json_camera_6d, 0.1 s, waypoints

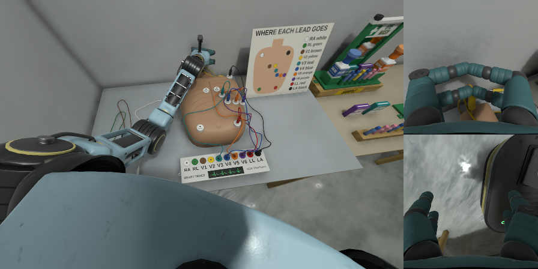R 240 664 701, -2 51 86, -96 -25 13, 112, tips 19 -66 131, 19 66 131, -19 66 131, -19 -66 131. L 15 -399 687, 23 -67 71, 97 21 -12, 0, tips 19 2 108, 19 -7 111, -19 -4 106, -19 9 105. Base. Head 20 62. Camera 1359, 0 -47 -88
{"right": {"position": [0.240, 0.664, 0.701], "rotation": [-0.282, 0.824, -0.492, -0.959, -0.250, 0.131], "gripper": 0.112, "thumb": [0.019, -0.066, 0.131], "index": [0.019, 0.066, 0.131], "middle": [-0.019, 0.066, 0.131], "ring": [-0.019, -0.066, 0.131]}, "left": {"position": [0.015, -0.399, 0.687], "rotation": [0.075, -0.713, -0.697, 0.970, 0.215, -0.115], "gripper": 0.000, "thumb": [0.019, 0.002, 0.108], "index": [0.019, -0.007, 0.111], "middle": [-0.019, -0.004, 0.106], "ring": [-0.019, 0.009, 0.105]}, "base": [0.000, 0.000, 0.000], "head": [0.341, 1.082]}

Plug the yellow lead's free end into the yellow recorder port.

{"right": {"position": [0.239, 0.664, 0.700], "rotation": [-0.281, 0.822, -0.495, -0.959, -0.253, 0.124], "gripper": 0.112, "thumb": [0.019, -0.066, 0.131], "index": [0.019, 0.066, 0.131], "middle": [-0.019, 0.066, 0.131], "ring": [-0.019, -0.066, 0.131]}, "left": {"position": [-0.011, -0.396, 0.685], "rotation": [0.076, -0.712, -0.698, 0.970, 0.216, -0.115], "gripper": 0.000, "thumb": [0.019, -0.012, 0.094], "index": [0.019, 0.016, 0.086], "middle": [-0.019, 0.011, 0.090], "ring": [-0.019, -0.006, 0.092]}, "base": [0.000, 0.000, -0.001], "head": [0.339, 1.082]}
